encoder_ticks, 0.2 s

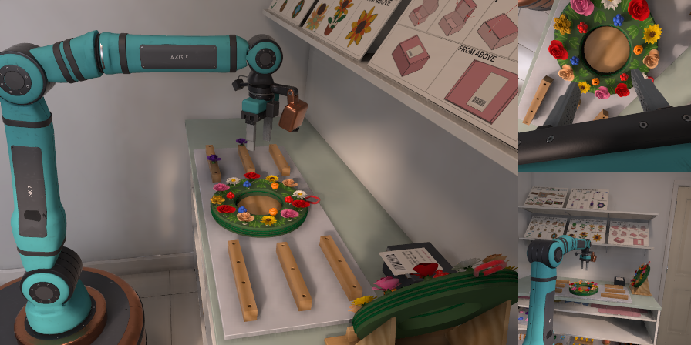R joints -7 -1 90 0 91 37, 646 70 1061, 0 0 -100, 51 86 0, 70. Base. Camera 629 -953 1499, 2 89 -46, 100 0 4
1970,2041,3070,2047,3080,2472,70,0,0,2048

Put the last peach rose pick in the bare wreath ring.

done
